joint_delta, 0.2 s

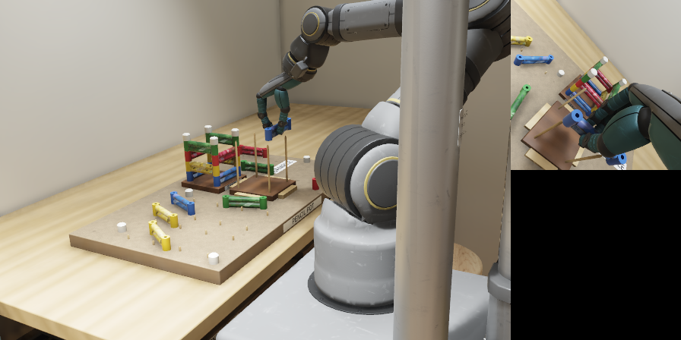R joints 128 51 98 110 -40 49 -20, 354 -287 960, -3 0 -100, 100 -3 -3, 7, tips 12 29 105, 17 48 106, 3 49 105. Torso joints 476. Base. Camera -195 656 1230, 51 -80 -31, -85 -52 -5

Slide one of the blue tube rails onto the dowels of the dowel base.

R495515497500501506481493t501511497i500493498m500496499 B500500500
